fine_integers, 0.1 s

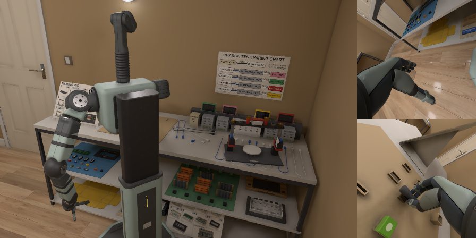R 654 -280 823, 1 1 -100, 79 62 1, 10, tips 13 28 104, 21 50 105, 5 50 105, -8 34 52. L 167 303 527, 1 -2 -100, -100 0 -1, 81, tips 13 10 103, 18 -89 104, 3 -90 105, -11 -90 102. Base. Camera -1063 457 1620, 75 -53 -40, -56 -82 3
65425,-27972,82301,13749,28217,206,1017,1272,2758,10384,2051,5038,10474,512,5032,10455,-803,3381,5198,16730,30339,52743,22151,-22212,314,8060,1262,1035,10330,1774,-8901,10426,338,-8951,10525,-1055,-9011,10210,0,0,0

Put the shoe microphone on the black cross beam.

65423,-27987,82306,13749,28220,205,0,1412,4527,9700,1830,4080,10200,448,4150,10068,-803,3381,4998,16733,30344,52742,22157,-22218,328,8060,1261,1029,10332,1773,-8900,10427,338,-8949,10526,-1055,-9013,10209,0,2,1
